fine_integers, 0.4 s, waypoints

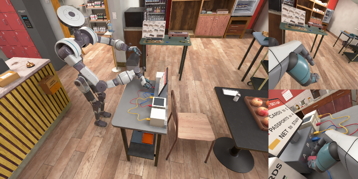R 856 -107 63, 83 -1 -55, -6 -100 -7, 4, tips 24 42 153, 24 76 154, 9 56 78. L 615 421 195, 74 -6 -67, -9 -100 0, 17, tips 21 -32 153, 23 -84 155, 9 -54 92. Base. Camera 970 -1266 1023, -21 73 -65, 97 22 -6
85623,-10714,6262,-27313,1303,-14718,389,2363,4166,15286,2379,7591,15433,897,5600,7833,61519,42076,19514,28365,-1227,12642,1652,2139,-3192,15285,2260,-8393,15516,894,-5376,9223,0,0,0

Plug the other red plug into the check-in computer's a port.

85954,-10972,6286,-27576,322,-14813,0,2651,5962,14679,2668,5795,14833,893,5613,7898,61548,42043,19512,28370,-1228,12640,1623,2152,-3166,15288,2255,-8379,15512,889,-5378,9219,3,15,1
